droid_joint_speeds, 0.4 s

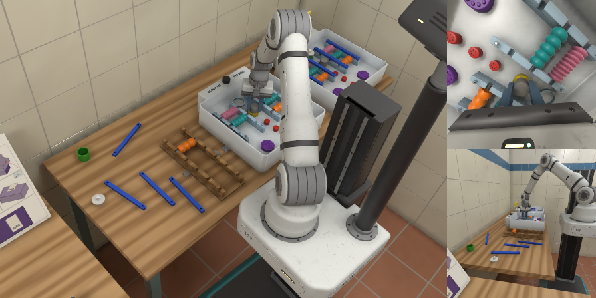R joints 124 49 97 0 34 10, -256 -467 68, 0 0 -100, 71 -70 0, 30. Torso joints 553. Base. Camera 712 370 1255, -47 -47 -75, -76 65 7

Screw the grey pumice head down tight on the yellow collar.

[0.01, 0.01, -0.01, 0.03, 0.02, 2.05, 0.99, 0.000, 0.000, 0.000, 0.000]
